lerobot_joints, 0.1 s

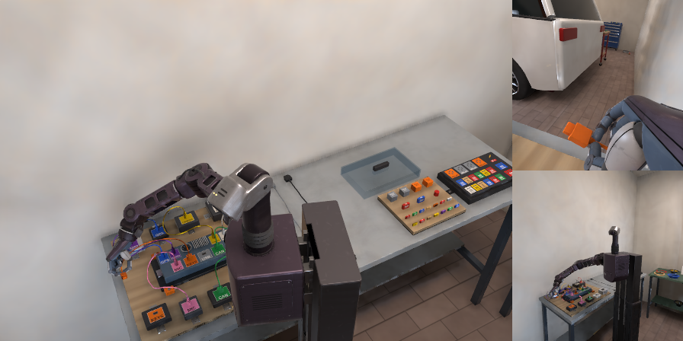R joints 47 64 -72 70 136 -42 -36, 487 -301 77, -16 53 -83, 95 30 0, 0, tips 14 30 91, 17 44 92, 6 38 53, -9 35 48, -18 35 43. Torso joints 771. Base. Camera 73 675 1311, -3 -76 -65, -99 9 -6
{"j1.pos": 46.7, "j2.pos": 63.9, "j3.pos": -72.0, "j4.pos": 70.1, "j5.pos": 135.6, "j6.pos": -42.2, "j7.pos": -36.5, "grip.pos": 0, "thumb_x.pos": 14.5, "thumb_y.pos": 30.5, "thumb_z.pos": 90.5, "index_x.pos": 16.7, "index_y.pos": 43.9, "index_z.pos": 91.7, "middle_x.pos": 5.6, "middle_y.pos": 37.9, "middle_z.pos": 52.8, "ring_x.pos": -8.7, "ring_y.pos": 34.5, "ring_z.pos": 47.5, "little_x.pos": -18.0, "little_y.pos": 34.6, "little_z.pos": 42.9, "t1.pos": 771.1, "forward.pos": 0.0, "left.pos": 0.0, "turn_left.pos": 0.0}

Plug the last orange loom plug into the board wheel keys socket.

{"j1.pos": 51.3, "j2.pos": 68.5, "j3.pos": -72.3, "j4.pos": 77.1, "j5.pos": 131.9, "j6.pos": -43.5, "j7.pos": -28.6, "grip.pos": 0, "thumb_x.pos": 16.0, "thumb_y.pos": 41.0, "thumb_z.pos": 85.1, "index_x.pos": 18.1, "index_y.pos": 34.3, "index_z.pos": 85.8, "middle_x.pos": 5.6, "middle_y.pos": 38.0, "middle_z.pos": 52.7, "ring_x.pos": -8.6, "ring_y.pos": 35.5, "ring_z.pos": 46.5, "little_x.pos": -17.4, "little_y.pos": 33.9, "little_z.pos": 43.4, "t1.pos": 771.1, "forward.pos": -0.1, "left.pos": 0.0, "turn_left.pos": 0.0}
